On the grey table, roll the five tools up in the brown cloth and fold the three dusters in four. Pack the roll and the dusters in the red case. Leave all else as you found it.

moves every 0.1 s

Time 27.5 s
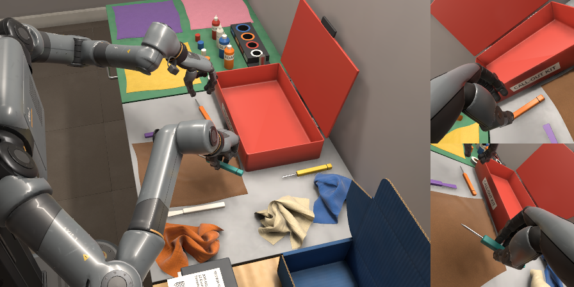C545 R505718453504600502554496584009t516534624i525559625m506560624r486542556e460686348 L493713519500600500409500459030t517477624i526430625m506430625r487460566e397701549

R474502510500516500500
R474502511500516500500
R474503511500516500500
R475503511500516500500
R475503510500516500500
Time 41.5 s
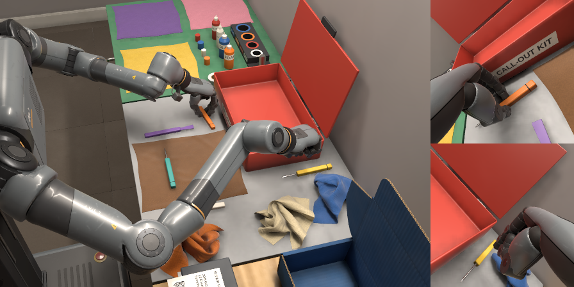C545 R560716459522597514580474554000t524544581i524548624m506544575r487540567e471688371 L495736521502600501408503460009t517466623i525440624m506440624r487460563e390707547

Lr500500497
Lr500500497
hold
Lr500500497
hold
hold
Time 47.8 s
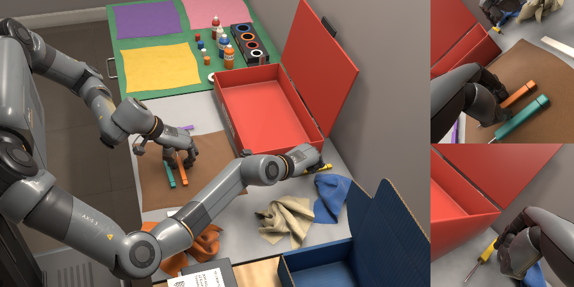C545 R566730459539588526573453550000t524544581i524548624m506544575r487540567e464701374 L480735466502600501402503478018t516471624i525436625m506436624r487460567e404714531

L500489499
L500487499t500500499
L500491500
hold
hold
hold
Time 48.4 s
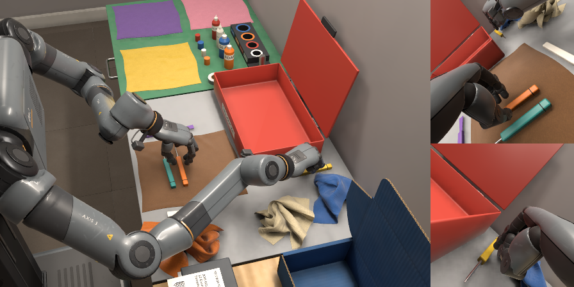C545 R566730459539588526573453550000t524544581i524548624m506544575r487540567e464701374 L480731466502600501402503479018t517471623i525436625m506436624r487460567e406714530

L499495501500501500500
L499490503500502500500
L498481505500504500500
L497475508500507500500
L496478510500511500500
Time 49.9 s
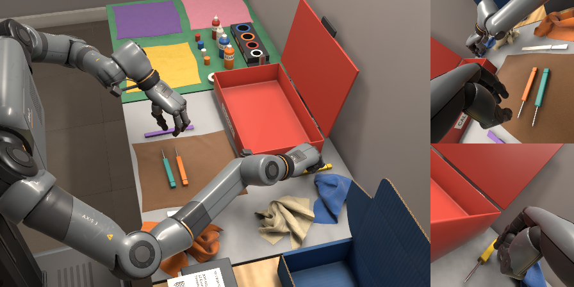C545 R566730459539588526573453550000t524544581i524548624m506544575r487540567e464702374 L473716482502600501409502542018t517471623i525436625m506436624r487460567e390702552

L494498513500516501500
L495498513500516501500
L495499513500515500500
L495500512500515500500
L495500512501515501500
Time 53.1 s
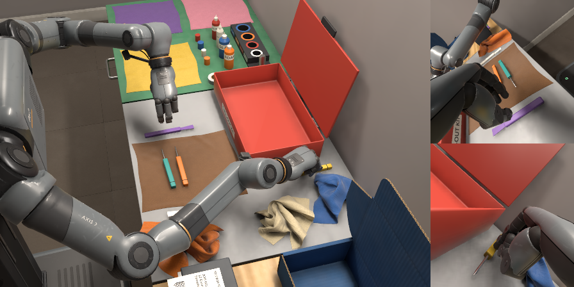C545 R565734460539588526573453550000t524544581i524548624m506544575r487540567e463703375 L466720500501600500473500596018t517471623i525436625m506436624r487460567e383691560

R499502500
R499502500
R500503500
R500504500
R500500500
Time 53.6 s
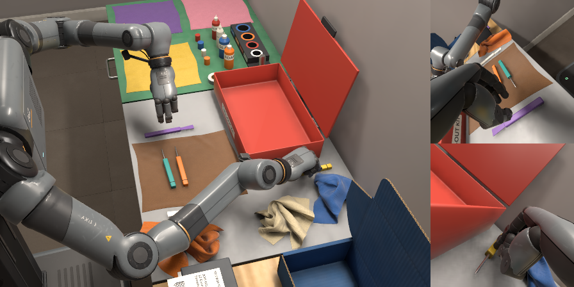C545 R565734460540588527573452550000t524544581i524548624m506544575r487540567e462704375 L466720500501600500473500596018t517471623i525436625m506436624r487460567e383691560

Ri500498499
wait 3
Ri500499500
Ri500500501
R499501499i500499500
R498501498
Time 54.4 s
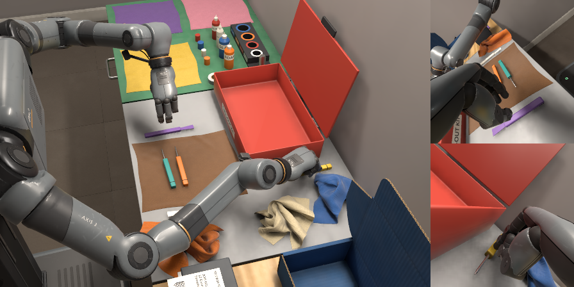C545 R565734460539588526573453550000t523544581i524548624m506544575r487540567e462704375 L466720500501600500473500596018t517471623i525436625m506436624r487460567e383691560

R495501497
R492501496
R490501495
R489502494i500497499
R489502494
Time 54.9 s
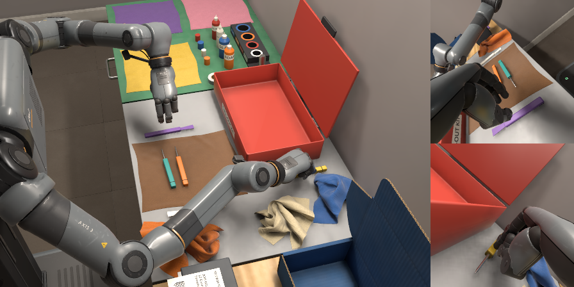C545 R561734458539588527573452550000t524544581i524549624m506544575r487540567e459706371 L466720500501600500473500596018t517471623i525436625m506436624r487460567e383691560

R489501494
R489501493
R489502492i500496499
R489502493
R489502493
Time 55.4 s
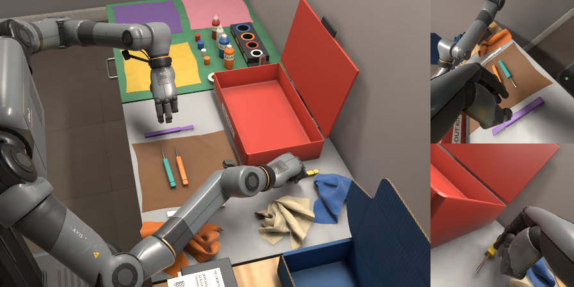C545 R555734454540588527573452550000t524544581i524548624m506544575r487540567e455708366 L466720500501600500473500596018t517471623i525436625m506436624r487460567e383691560

R489502492
R489502491i500496498
R490502492
R490502492i500495498
R490502491i500496499
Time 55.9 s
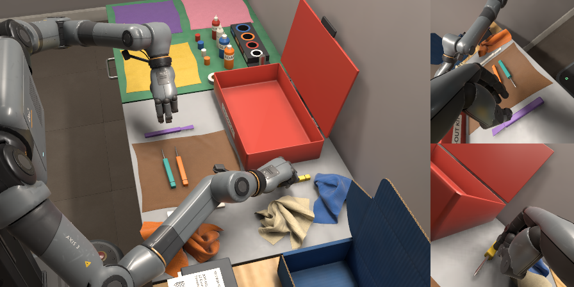C545 R549734450540588527573452550000t524544581i523546623m506544575r487540567e450709360 L466720500501600500473500596018t517471623i525436625m506436624r487460567e383691560

R490502491
R491502492
R492501493i500497499
R494502494
R497502496
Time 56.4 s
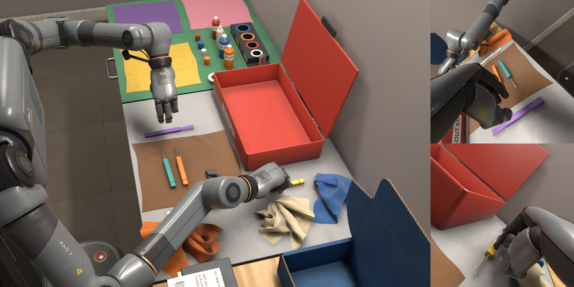C545 R544734446539588527573452550000t523544581i523547624m506544575r487540567e446709355 L466720500501600500473500596018t517471623i525436625m506436624r487460567e383691560

R499501498
hold
hold
hold
R500497500499499501500
R500491500499497501500
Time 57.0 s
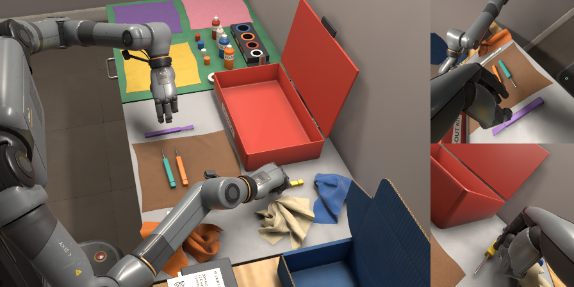C545 R544734445539588526573453550000t523544581i523547624m506544575r487540567e447709355 L466720500501600500473500596018t517471623i525436625m506436624r487460567e383691560

R500484500498494502500
R500479500497491503500i500499500
R501481501496488503500i500501500
R501485501496485503500
R501487501495485504500
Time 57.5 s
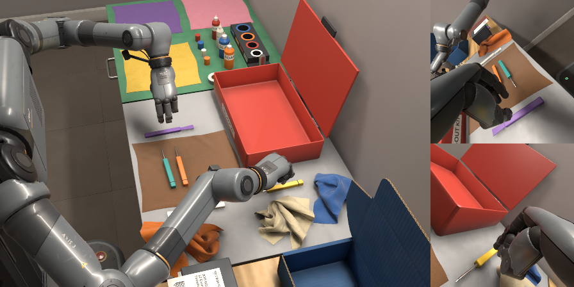C545 R544725446529592527563460566000t523544581i523547624m506544575r487540567e457691347 L466720500501600500473500596018t517471623i525436625m506436624r487460567e383691560

R502489501495485504500
R502491501495485504500i500501500
R502492501495485504500
R502493502495485504500
R502494502495485504500
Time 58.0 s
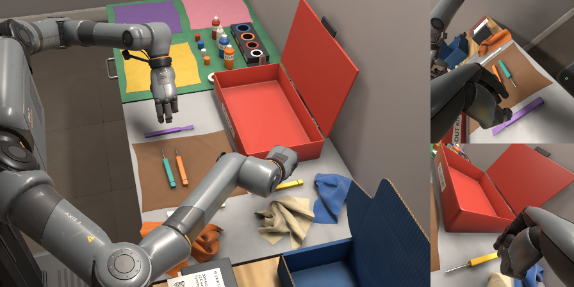C545 R545721446516596524544471585000t523544581i523547624m506544575r487540567e466672349 L466720500501600500473500596018t517471623i525436625m506436624r487460567e383691560

R501496503495485504500
R501497502495485504500
R501498502495485502500
R500498502495485501500
R500499502495484500500e510496518
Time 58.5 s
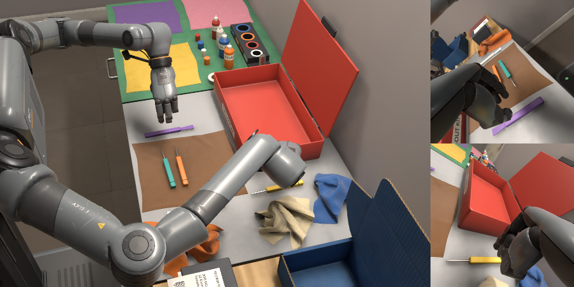C545 R545719447505598518519482596000t523544581i523547624m506544575r487540567e472671358 L466720500501600500473500596018t517471623i525436625m506436624r487460567e383691560

R501499502495484500500
R501499501495485500500
R501500501495485499500
R501500501495485499500
R501499502495485500500
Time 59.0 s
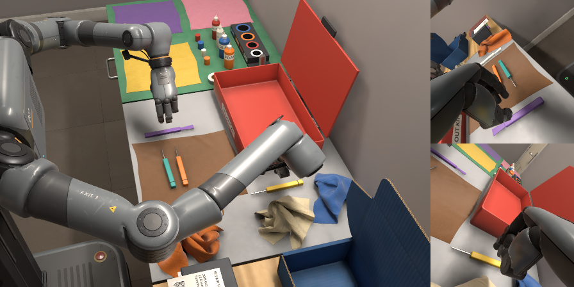C545 R545719447502599510489491599000t523544581i523547624m506544575r487540567e477669369 L466720500501600500473500596018t517471623i525436625m506436624r487460567e383691560

R501499502496487500500
R500500501496489500500
R500500500497492500500
R500500500498495500500
hold
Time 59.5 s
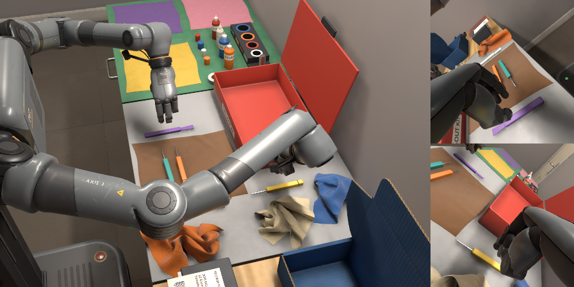C545 R545719447501600504471496596000t523544581i523547624m506544575r487540567e480668379 L466720500501600500473500596018t517471623i525436625m506436624r487460567e383691560

hold
R500500500
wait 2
Rt500501507i501510503m500500504
Rt498493527i503529505m500502520
Rt495469541i504541503m500523541
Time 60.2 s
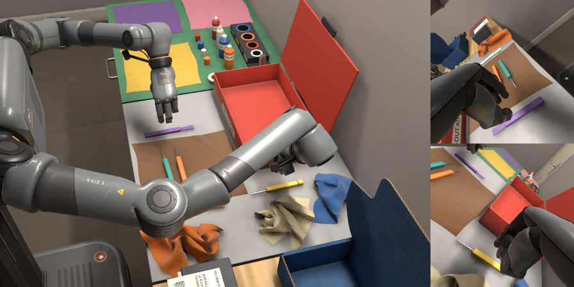C545 R546719447501600504471497596000t523544591i524558627m506543582r487540567e480668379 L466720500501600500473500596018t517471623i525436625m506436624r487460567e383691560

Rt495450533i504545498m500555543
Rt496452514i503530496m500553526
Rt498473500i502520495m500535508
Rt499488497m500517499
hold
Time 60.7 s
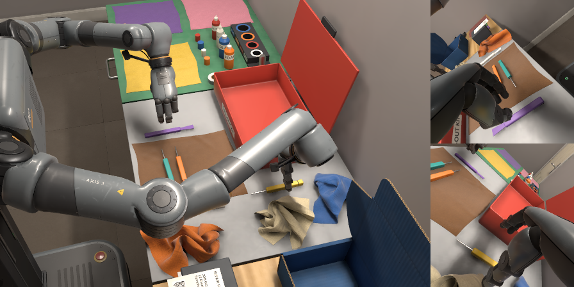C545 R546719447501600504471497596096t517489623i529602625m506602626r487540567e480668379 L466720500501600500473500596018t517471623i525436625m506436624r487460567e383691560

hold
hold
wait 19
R500500500t500509502i500499500m500497500
R500501500t500514502i499494500m500491500
R501503500t500517501i499490499m500487500
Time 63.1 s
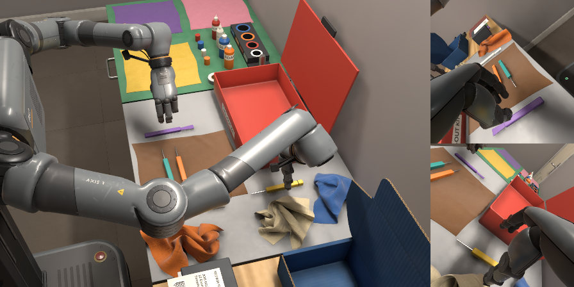C545 R546719447501600504471497596084t517498624i528597626m506600624r487540567e480668379 L466720500501600500473500596018t517471623i525436625m506436624r487460567e383691560

R502505500500499500500t500512500i499492499m500487500
R502506500t500511499i499492499m500487500
R501506500t500512500i499489500m500488500
R501507500t500515500i499488500m500488500
R501507500t500513500i499488500m500488500
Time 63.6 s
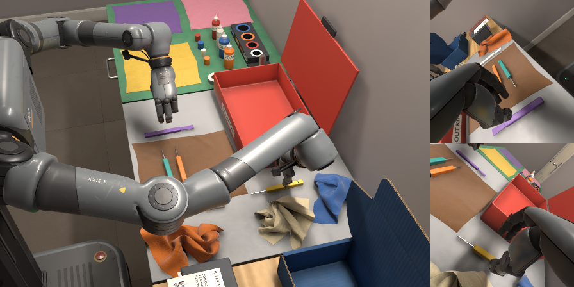C545 R547723447501600504470497595045t517518624i527580625m506580624r487540567e480669381 L466720500501600500473500596018t517471623i525436625m506436624r487460567e383691560

R501507500t500509500i499488500m500488500
R502507500499500499500t500499500i500495500m500495500
R501506500t500502500i500498500r500500499
R500506500t500499500i500498500m500498500
R500507500t500504500i500495500m500495500
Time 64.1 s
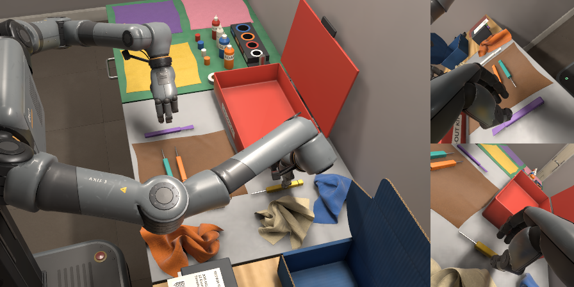C545 R547727447502600503470498595032t517523624i526571625m506571624r487540566e480670383 L466720500501600500473500596018t517471623i525436625m506436624r487460567e383691560

R500507500
R500507500t500505499m500499499
R500507500t500501500m500499500
R500506500t500503500i500498500m500498500
R500506500t500506499i500496499m500496500r500501498
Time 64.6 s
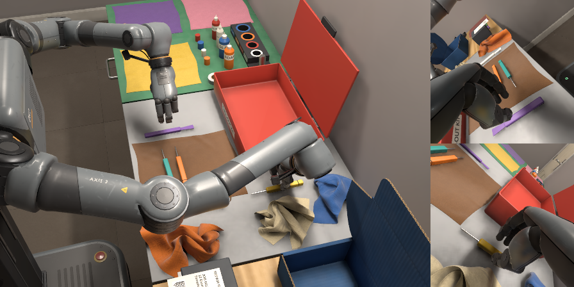C545 R547730447502600503470498595023t517528623i525566625m506567624r487540566e480672384 L466720500501600500473500596018t517471623i525436625m506436624r487460567e383691560

R500507500t500499500i500501500m500500501r500500501
R500507500i500502500r500500501
R500506500m500502500
R500505500
R500504500
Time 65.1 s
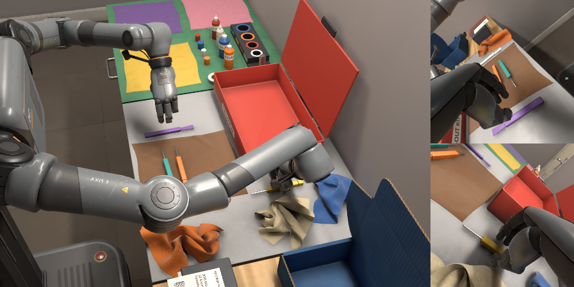C545 R547734448501600503470498595025t517526623i525568624m506568624r487540567e479673385 L466720500501600500473500596018t517471623i525436625m506436624r487460567e383691560

hold
R500501500
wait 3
R500500500
R500501500
R500502500
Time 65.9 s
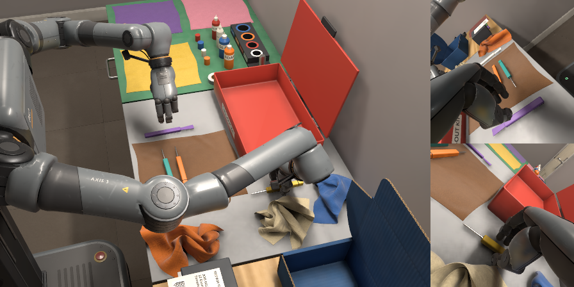C545 R547735448502600503470498595025t517526623i525568624m506568624r487540567e479674386 L466720500501600500473500596018t517471623i525436625m506436624r487460567e383691560

R500503500
R500503500
R500503500
R500503500
R499503500
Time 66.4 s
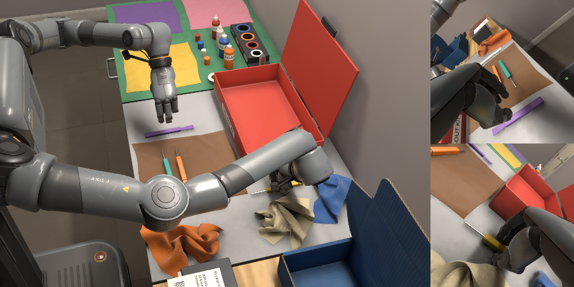C545 R547736448502600503470498595025t517526623i525568624m506568624r487540567e479674387 L466720500501600500473500596018t517471623i525436625m506436624r487460567e383691560

R500500500
hold
R500500500
hold
hold
hold
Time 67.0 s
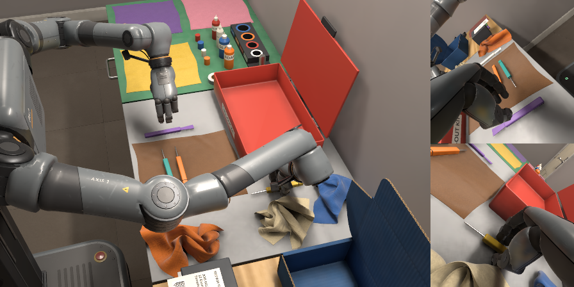C545 R547736448502600503470498595025t517526623i525568624m506568624r487540567e479674386 L466720500501600500473500596018t517471623i525436625m506436624r487460567e383691560

Rt500502500i500498500m500498500
Rt500505500i500496500m500495500
Ri500496500
Rt500504500i500496500m500495500
Rt500504500i500496500m500495500
Ri500496500m500495500
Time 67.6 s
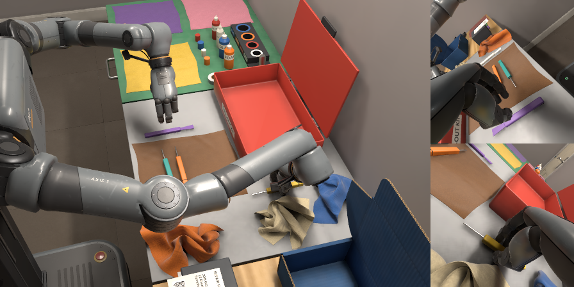C545 R547736448502600503470498595014t517531623i525562625m506561625r487540567e479674386 L466720500501600500473500596018t517471623i525436625m506436624r487460567e383691560

Rt500504500i500495500m500495500
Rt500499500i500495500m500501500
Rt500503499i500499499m500499499
Rt501509498i500498499m500496498r500500498
Rt501514496i500496498m500494497r500500497
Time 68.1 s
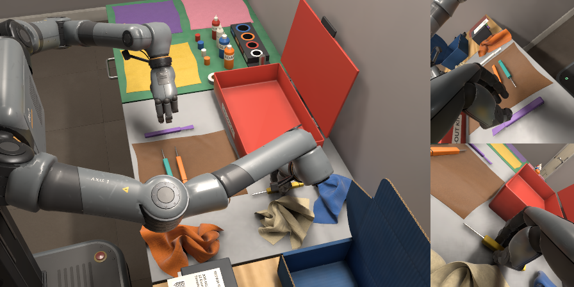C545 R547736448502600503470498595011t517532624i525560625m506559624r487540566e479674386 L466720500501600500473500596018t517471623i525436625m506436624r487460567e383691560

Rt501514496i500495498r500500497
Ri499493498m500493498r500500497
Rr500500497
Rr500500497
Rr500500497
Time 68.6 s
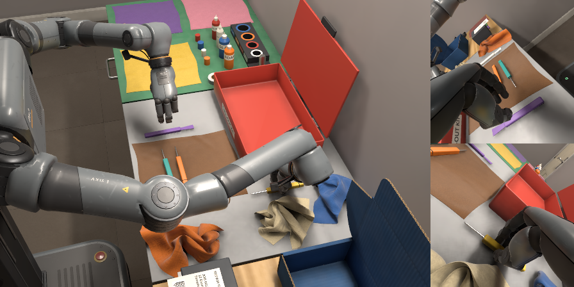C545 R547736448502600503470498595009t517533623i525559625m506558625r487540561e479674386 L466720500501600500473500596018t517471623i525436625m506436624r487460567e383691560

hold
Rt502513496r500501497
hold
hold
Rm500494497r500501499 Lt500501501i500498501
Lt500509502i501489502m500507495
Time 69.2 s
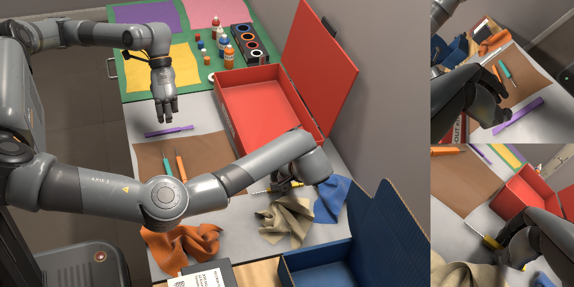C545 R547736448502600503470498595009t517533623i525559625m506558625r487542557e479674386 L466720500501600500473500596019t517471623i525435625m506436624r487460567e383691560

Lt500523502i502475502m500518479
Lt500531500i503466499m500518465
Lt501530497i503474497m500510463
Lt501521496i502484497m500503474
hold
